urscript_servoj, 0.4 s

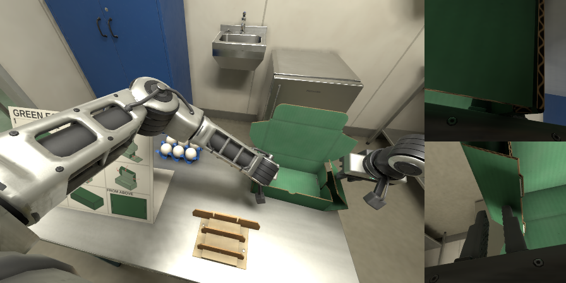R joints 93 58 -115 107 62 -54 61, 496 -278 102, 41 -1 -91, 1 100 0, 18. L joints 82 0 -124 80 39 -60 110, 522 -28 26, 65 0 -76, 0 100 0, 9. Torso joints 472. Base. Head 16 45. Camera 118 22 527, 68 19 -71, 27 -96 0
servoj([1.6161, 1.0121, -2.0132, 1.8588, 1.0769, -0.9401, 1.0668]) # right
rq_move(213) # right
servoj([1.4276, -0.0082, -2.1725, 1.3962, 0.6811, -1.0557, 1.9269]) # left
rq_move(235) # left
set_torso([0.472])
set_base([0.000, 0.000, 0.0000])
set_head([0.2754, 0.7834])

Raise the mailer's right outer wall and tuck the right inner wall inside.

servoj([1.6149, 0.9809, -2.0155, 1.9089, 0.9649, -0.9441, 1.1988]) # right
rq_move(66) # right
servoj([1.4242, -0.0083, -2.1738, 1.3968, 0.6752, -1.0551, 1.9316]) # left
rq_move(255) # left
set_torso([0.473])
set_base([0.000, 0.000, 0.0003])
